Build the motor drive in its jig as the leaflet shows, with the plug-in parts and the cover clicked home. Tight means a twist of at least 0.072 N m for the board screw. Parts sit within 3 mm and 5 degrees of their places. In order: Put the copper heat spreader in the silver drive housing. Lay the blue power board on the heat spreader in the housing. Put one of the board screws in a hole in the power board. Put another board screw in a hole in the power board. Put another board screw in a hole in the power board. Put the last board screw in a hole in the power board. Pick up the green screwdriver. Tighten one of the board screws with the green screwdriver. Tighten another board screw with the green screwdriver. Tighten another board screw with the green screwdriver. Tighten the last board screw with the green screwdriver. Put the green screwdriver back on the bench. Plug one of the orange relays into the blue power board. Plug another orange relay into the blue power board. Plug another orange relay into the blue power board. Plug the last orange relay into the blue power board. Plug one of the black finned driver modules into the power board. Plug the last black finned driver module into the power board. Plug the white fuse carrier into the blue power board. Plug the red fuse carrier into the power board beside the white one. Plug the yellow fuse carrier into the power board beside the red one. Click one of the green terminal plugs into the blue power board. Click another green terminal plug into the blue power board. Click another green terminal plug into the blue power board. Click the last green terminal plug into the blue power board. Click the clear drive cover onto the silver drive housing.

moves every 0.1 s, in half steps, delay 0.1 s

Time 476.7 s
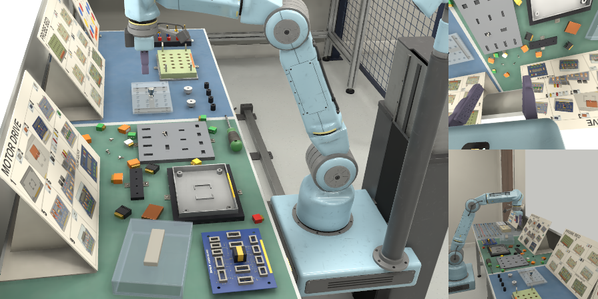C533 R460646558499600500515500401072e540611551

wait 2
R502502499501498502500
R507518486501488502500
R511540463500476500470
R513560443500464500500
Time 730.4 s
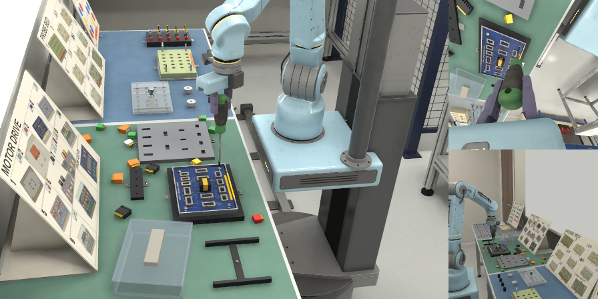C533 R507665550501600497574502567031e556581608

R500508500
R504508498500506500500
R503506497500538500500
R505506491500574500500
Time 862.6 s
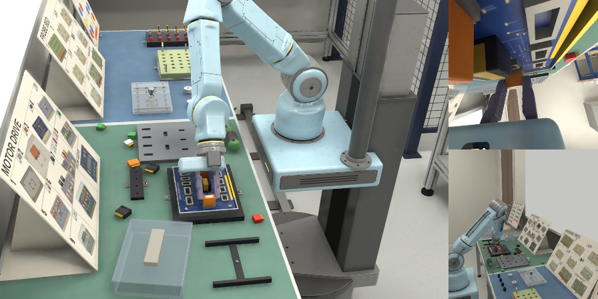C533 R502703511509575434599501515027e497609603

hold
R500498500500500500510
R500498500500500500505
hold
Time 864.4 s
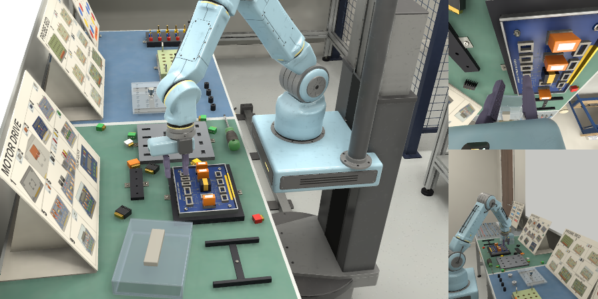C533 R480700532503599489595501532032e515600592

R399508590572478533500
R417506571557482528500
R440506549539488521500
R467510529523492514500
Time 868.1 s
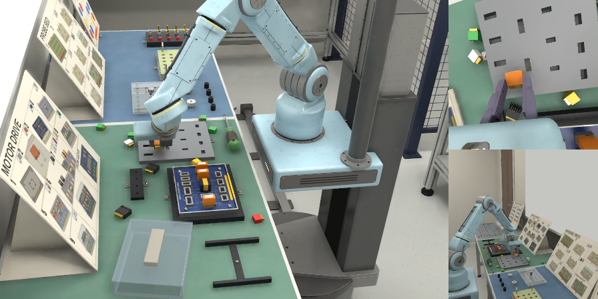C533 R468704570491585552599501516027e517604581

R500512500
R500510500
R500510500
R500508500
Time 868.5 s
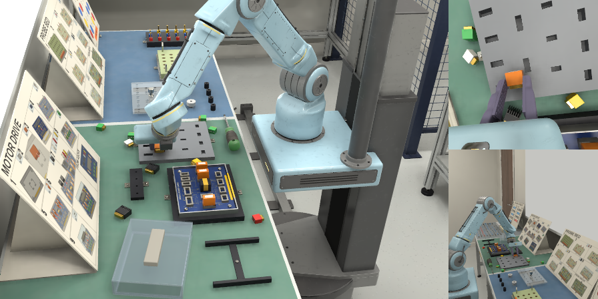C533 R468707571492585552599501515027e516605580

hold
hold
R500502500500500500510
R500502500500500500506
hold
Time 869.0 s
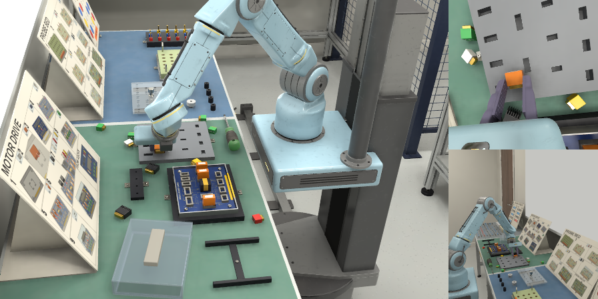C533 R468707571492585552599501515030e516606580

hold
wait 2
R500496500
R502492499497500499500
R503494501486500497500
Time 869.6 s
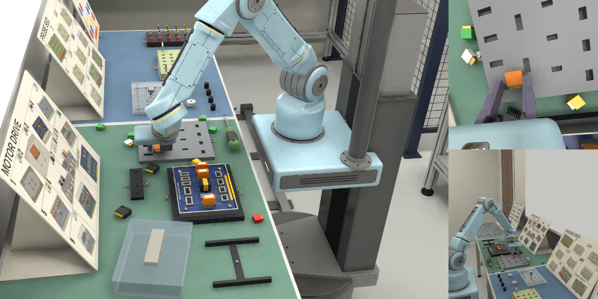C533 R468707570492585552599501515033e516605580

R502500504472500496500
R500504506456500494500
R500506506444500491500
R500504506440500490500e488474592
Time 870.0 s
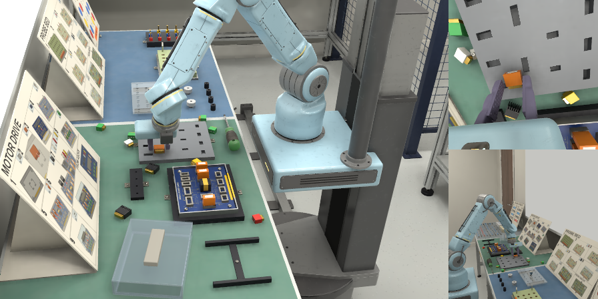C533 R468707571495595530599501515033e515601589

R500504506442500491500e490480580
R500502504444500491500e485488578
R499500507444500491500e476496583
R499500507447500492500e470504590
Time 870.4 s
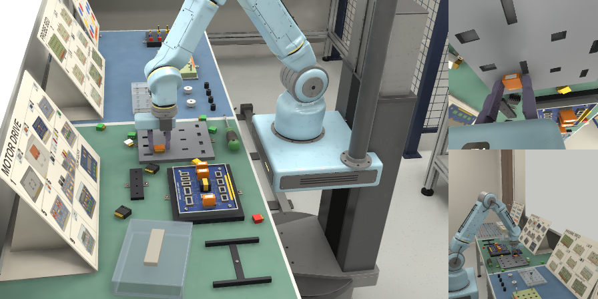C533 R468708572502599487599500515033e512596607

R500500504449502491500e465514594
R500500504451502492500e464522595
R500500504456500494500
R499500503468500496500
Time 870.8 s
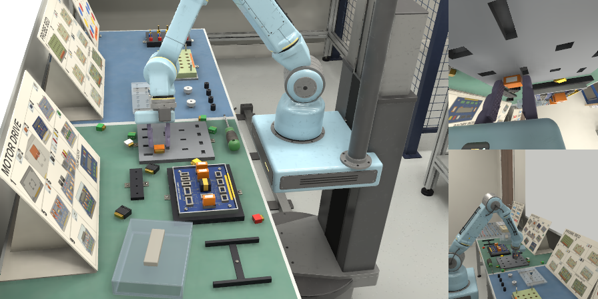C533 R468708574506588453599501515033e506599626

R499504503
R502506499495500498500
hold
hold
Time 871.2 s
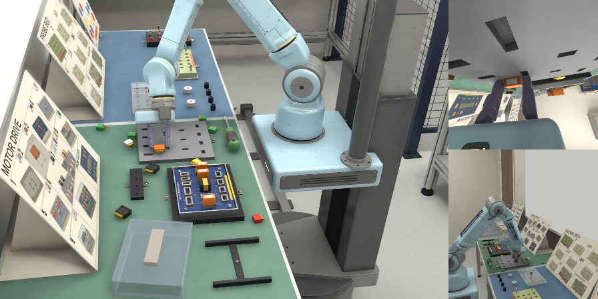C533 R468709574508582444599500515033e501603637

hold
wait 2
R498500501
hold
R496500500
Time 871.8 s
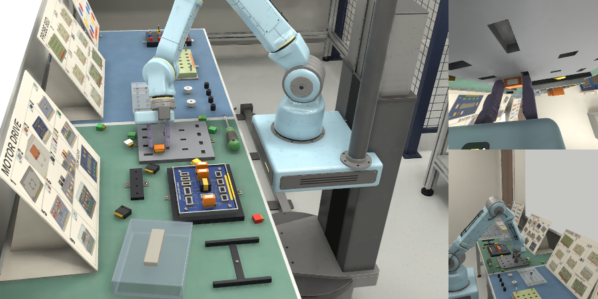C533 R468709574508582444599500515033e501603637

hold
hold
R500500500500500500467
hold
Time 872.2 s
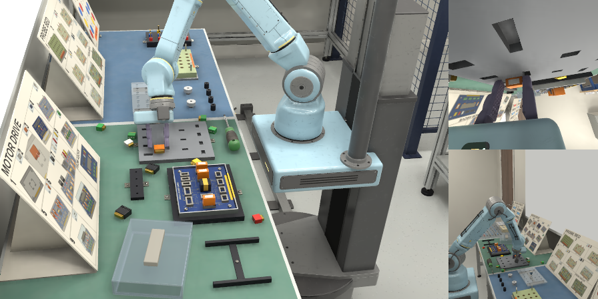C533 R468709574508582444599500515033e501603637

hold
hold
hold
hold
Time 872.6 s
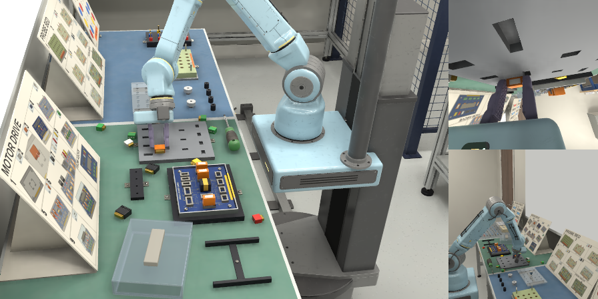C533 R468709574508582444599500515027e501603637

R500494500
R500486500
R500464500
R502444499
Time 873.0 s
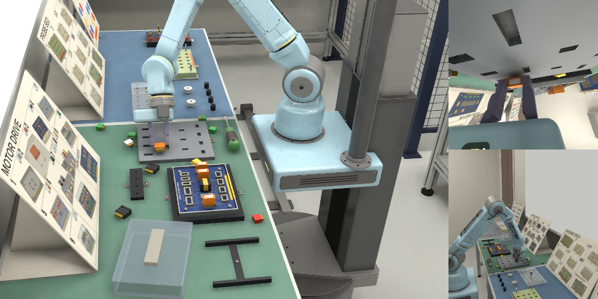C533 R468707574508582444599500515027e502602637

R505428491507500501500
R511426480516500502500
R523442462530498505500
R532464448542498507500e555470423
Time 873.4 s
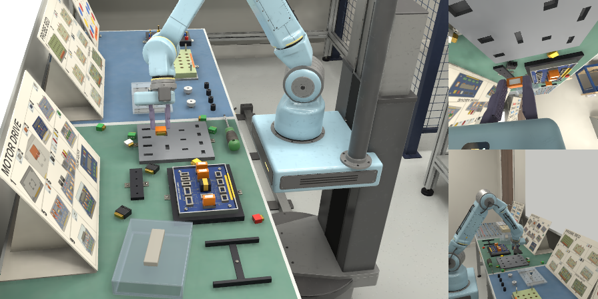C533 R470692571507587451599500514027e514593631

R535480442546500507500e536486431
R532490446544500508500e521496435
R531498448542500507500e510504435
R532500448544500506500e505510429
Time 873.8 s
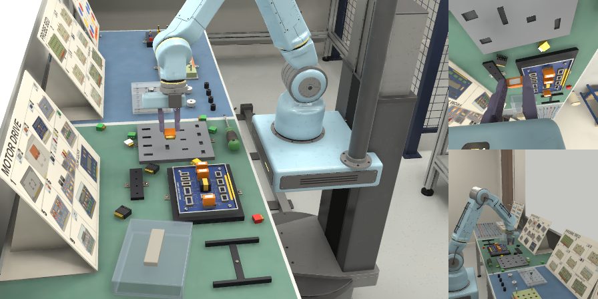C533 R476688561503597478599500515027e523589615

R532500446546500507500
R536500440549500508500
R538502439550500510500
R539500438551498509500
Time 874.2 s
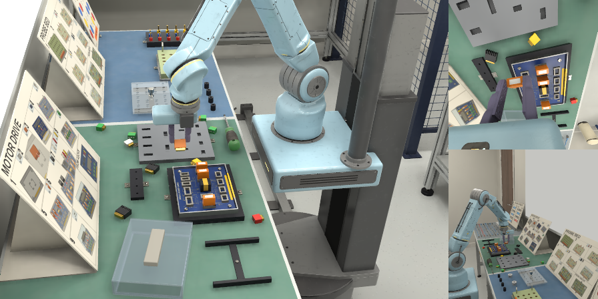C533 R484687547497599516599500514027e524592598

R540498436555498508500
R540498434555500508500
R540498434555500508500
R540500436555500508500e534582378
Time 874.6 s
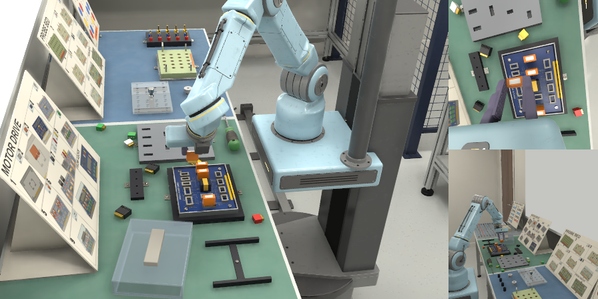C533 R491686535492587549599501514027e525603575

R538506439550500505500e549586382
R534522447541500505500e546588401
R525540461531498502500
R512550482517498499500
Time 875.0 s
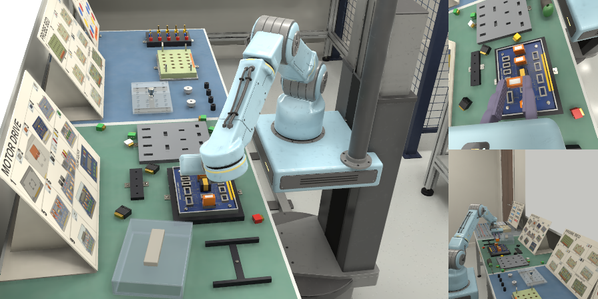C533 R500689520487561578599502514027e534621550

R503548497506500500500
R500534500
R500518500
R500506500
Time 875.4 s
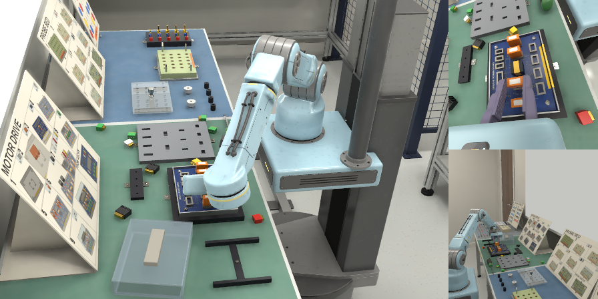C533 R501697518487557581599501515027e535630544

hold
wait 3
R500504500
R500508500
R500510500
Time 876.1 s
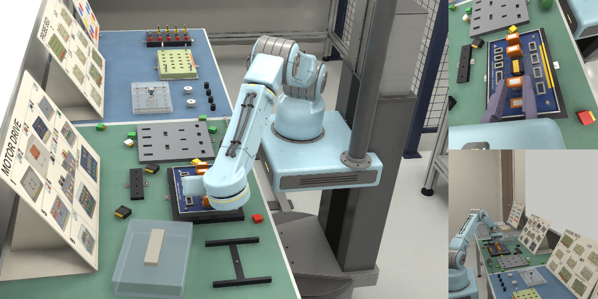C533 R501698519487557581599501515027e534631544

R500508500
R500508500
R500512500
R500516500
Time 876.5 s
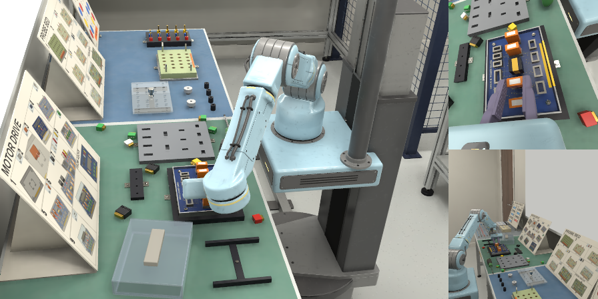C533 R501700519487557581599501515027e534632543

R500520500
R500518500
R498514501
hold
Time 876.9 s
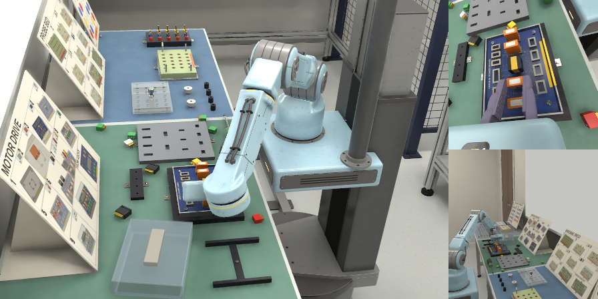C533 R501701518487557581599502515027e534633543

hold
R500508500
R500504500
R500502500
R500498500
hold
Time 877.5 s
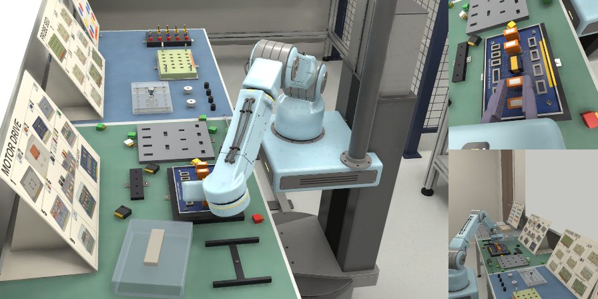C533 R501701518487557581599501515027e534633543

hold
R500498500500500500510
R500498500500500500505
hold
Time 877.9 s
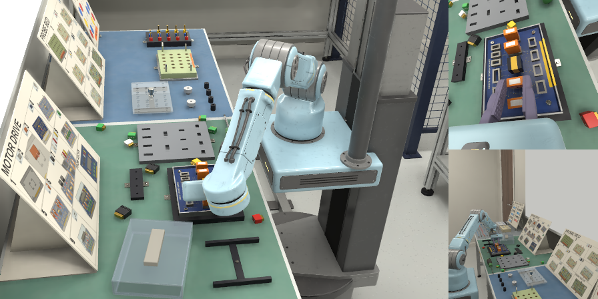C533 R501701518487557581599501515031e534632543

hold
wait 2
R500492500
R500484500
R497474499496502500500
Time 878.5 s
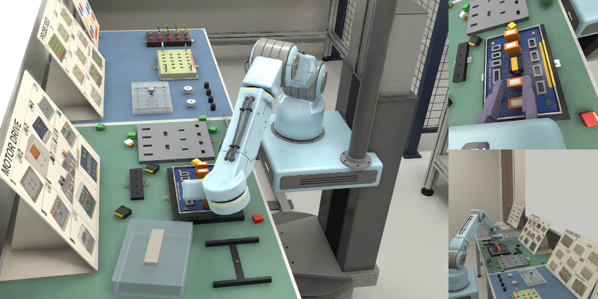C533 R501700519487557581599501515032e534632543

R493472499488506498500
R472486496471516497500
R452506489453524496504
R436516486441530498500
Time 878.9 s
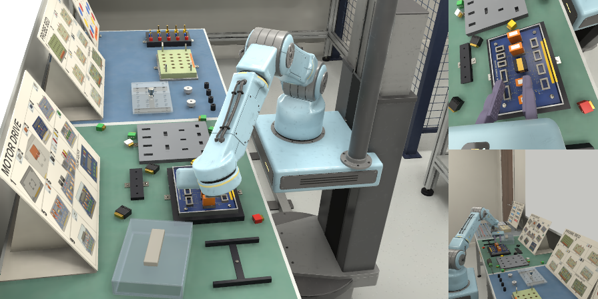C533 R498696518492566575600501509032e531627548

R430518483432534502500
R428516482429534506500
R428514482432534509500
R431512479436532513500e450468577
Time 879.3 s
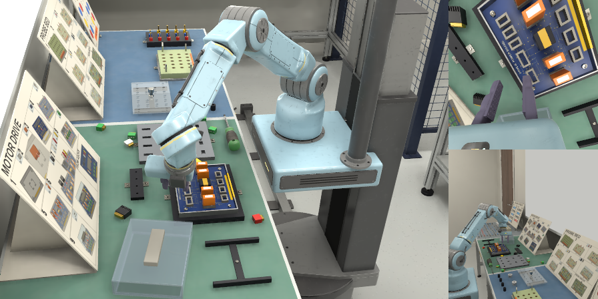C533 R482699514504595531599501483036e517619562

R430510482440530516500e460472571
R435508484444528517500e472474559
R436508486446528520500
R434508486447530524500
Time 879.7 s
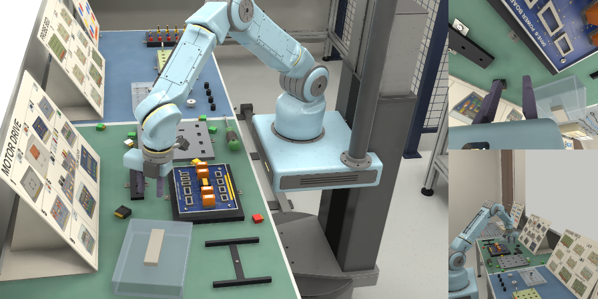C533 R467702511494599488592501462036e509614576

R443506487455526521497
R453506491466520518500
R470510495479512513500
R488514496490504506500
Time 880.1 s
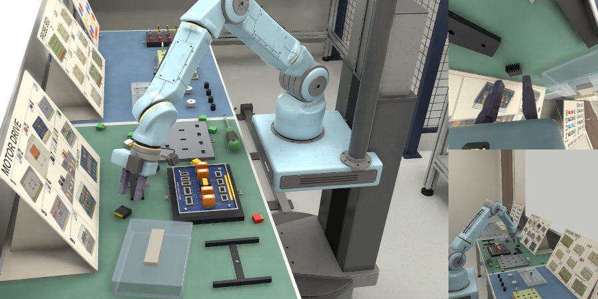C533 R455703509476590463584501446033e506611582

R496514502496502502500
R501508502
R502502499
hold
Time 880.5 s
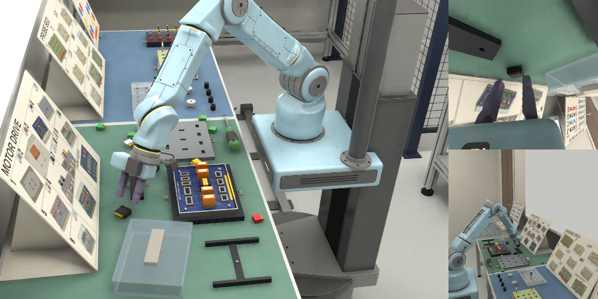C533 R454705509474588461584501445033e506612582

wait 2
R499504498
R498510494
R496520491
R494526490
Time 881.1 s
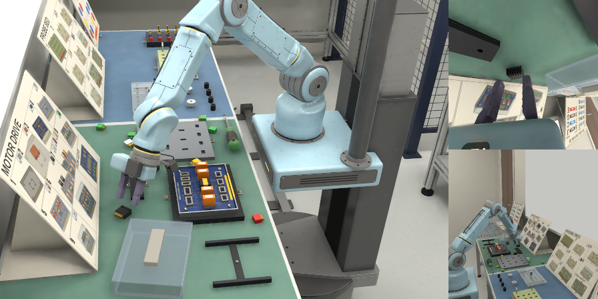C533 R454706508474588461584501445033e505613581

R495526493
R496520495500498500500
R497508497
R496502500
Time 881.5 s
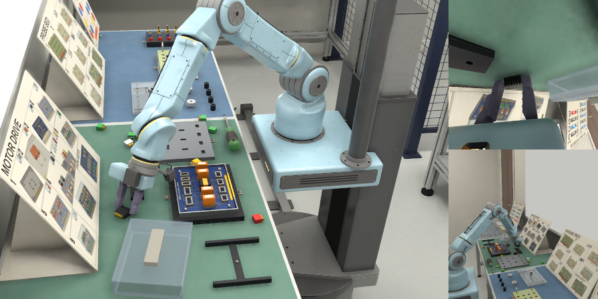C533 R453711506474588461584501446033e503616579

hold
hold
R500500500500500500467
hold
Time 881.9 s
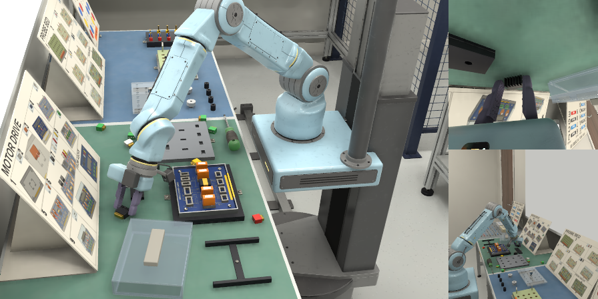C533 R453712506474588461584501446033e503617579

hold
hold
hold
hold
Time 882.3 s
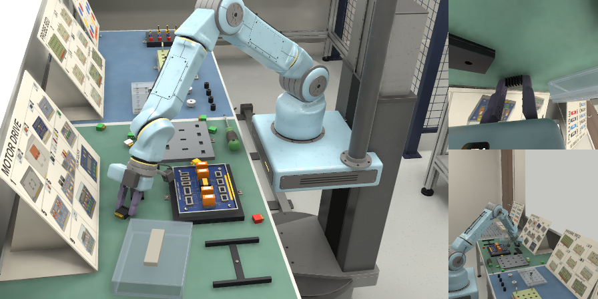C533 R453712506474588461584501446027e503617579

R500492500
R501484502
R503474503504502498500
R508470503508506494500
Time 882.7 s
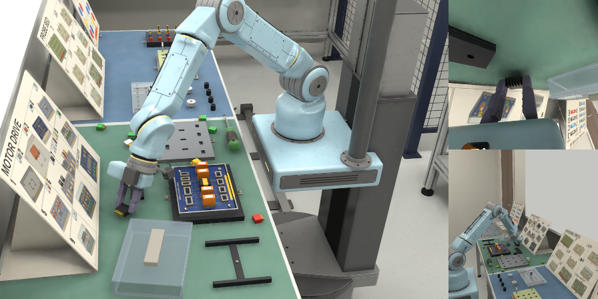C533 R453709507474588461584501446027e503616579

R519474509522514485500
R528486516535522475500
R534492519539526469500
R535494518537528465500
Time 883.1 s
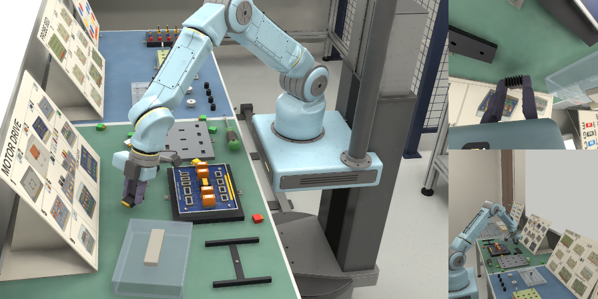C533 R457704509484597481576500436027e508614576

R538492519537528463500
R542490517537528459500
R540488518536528457500
R542488517533528454500
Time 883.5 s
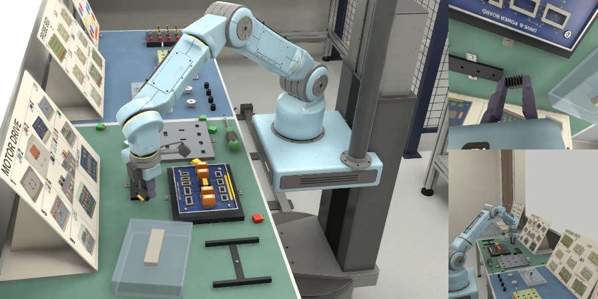C533 R466702513511599508561500421027e508620569

R544488517532530452500
R545486516531530448500
R547484513526532444500
R547482515523534441500
